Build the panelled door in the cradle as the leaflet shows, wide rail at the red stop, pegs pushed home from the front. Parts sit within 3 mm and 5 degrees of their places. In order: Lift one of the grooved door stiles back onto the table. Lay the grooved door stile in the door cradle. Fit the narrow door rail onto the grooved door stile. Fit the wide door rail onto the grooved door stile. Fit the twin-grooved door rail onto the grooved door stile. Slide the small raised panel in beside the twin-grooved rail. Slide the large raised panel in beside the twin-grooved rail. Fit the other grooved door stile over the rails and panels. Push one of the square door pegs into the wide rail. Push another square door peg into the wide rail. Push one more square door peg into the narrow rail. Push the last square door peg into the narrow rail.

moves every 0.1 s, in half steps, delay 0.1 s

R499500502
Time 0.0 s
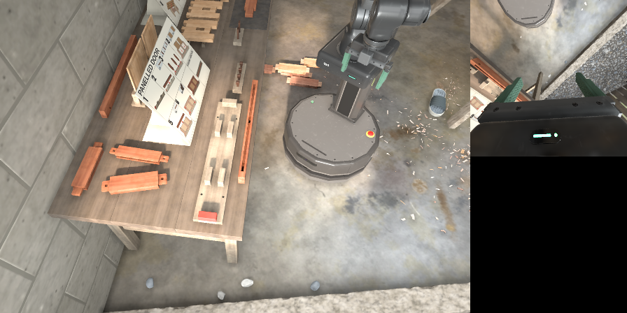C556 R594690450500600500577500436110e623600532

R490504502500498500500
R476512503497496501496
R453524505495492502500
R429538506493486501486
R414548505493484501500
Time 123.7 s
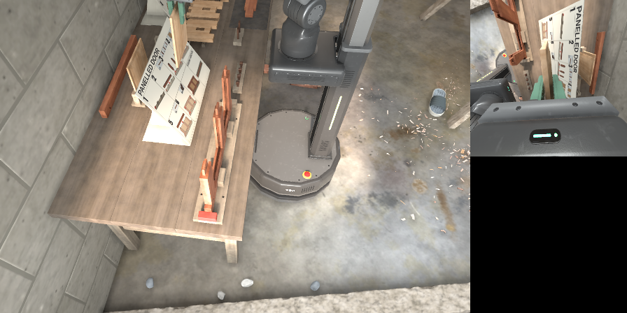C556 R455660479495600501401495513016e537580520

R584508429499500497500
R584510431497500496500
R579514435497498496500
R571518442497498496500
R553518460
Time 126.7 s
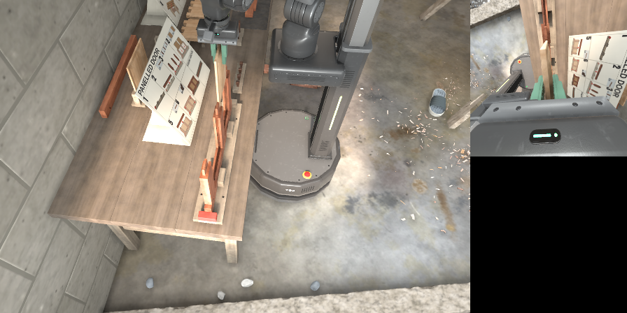C556 R485677454500600500401500513016e544580514

R501508503
hold
hold
hold
R502514501
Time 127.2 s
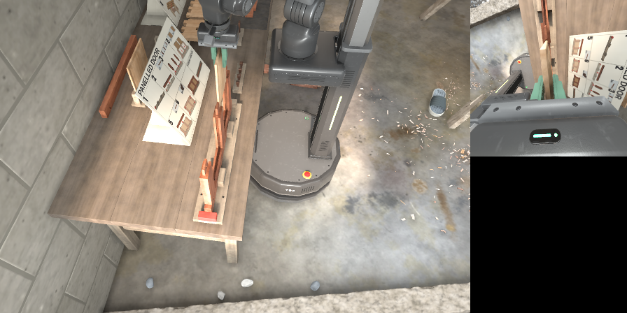C556 R485679454500600500401500513016e543580514

R502534501
R501558503
R501574503
R501582503
R501582503
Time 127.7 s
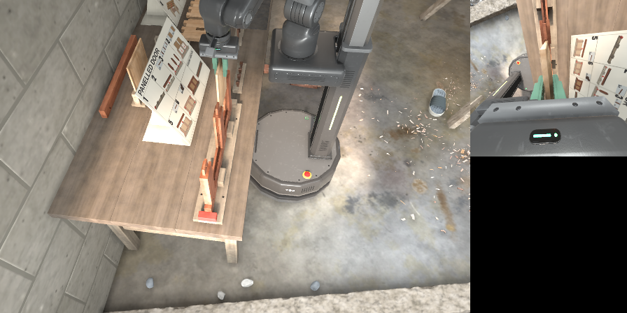C556 R485691454500600500401500513016e540582509

R501582503
R501580503
R501572503
R501558503
R501540503
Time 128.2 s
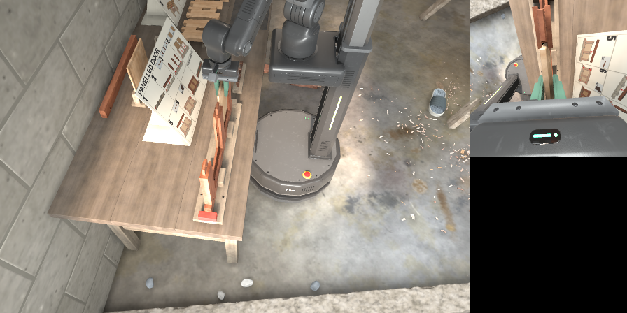C556 R485713454500600500401500513016e532587497

R501526503
R502518501
R504514502
R501508503
R501502503
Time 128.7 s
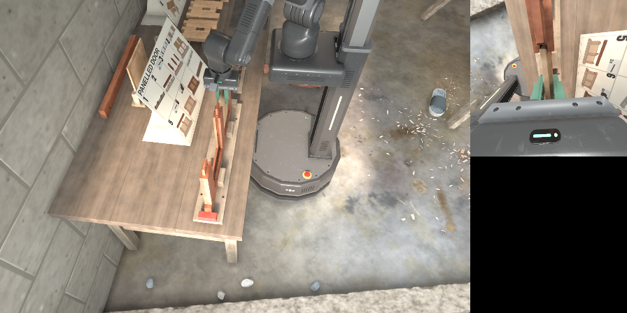C556 R485721454499600500401500513016e529590492

hold
hold
R501498503
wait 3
R502500501500500500530
hold
hold
